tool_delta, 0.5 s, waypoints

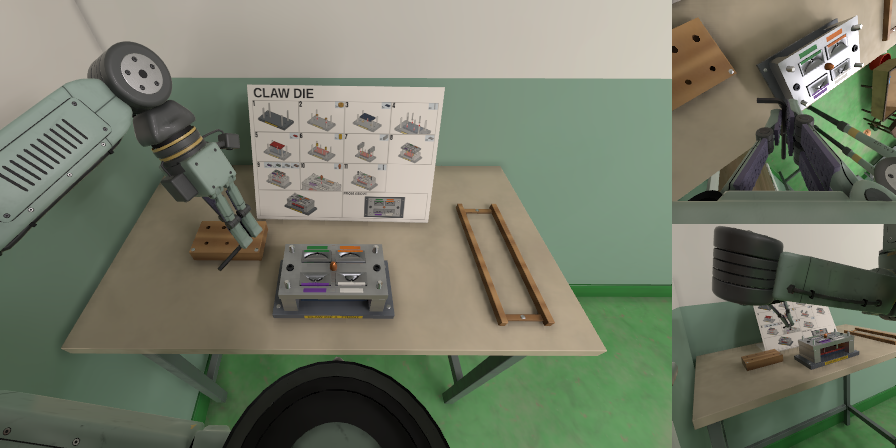R -152 375 309, 37 91 -19, 81 -41 -42, 6. Base. Head 0 49. Camera 544, 0 76 66, 100 0 0

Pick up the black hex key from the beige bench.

R498534525405497502494 B500500500
